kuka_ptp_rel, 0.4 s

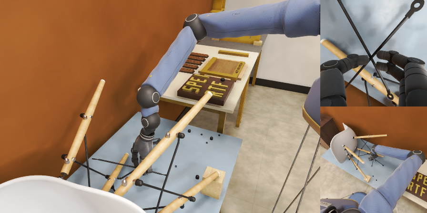R joints 73 49 -106 101 -53 -26 23, 738 -296 70, 24 3 -97, -37 92 -7, 15, tips 0 -22 160, 15 16 160, -15 15 160. Torso joints 750. Base. Camera 686 528 889, -5 -86 -51, -100 6 0

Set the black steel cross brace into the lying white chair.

PTP_REL {A1 0.97, A2 -0.15, A3 -1.07, A4 0.34, A5 -0.09, A6 0.00, A7 0.67}
GRIP(0.4)
SET_thumb({thumb_x 0.0, thumb_y 1.0, thumb_z 0.0})
SET_index({index_x 0.0, index_y -1.6, index_z -0.6})
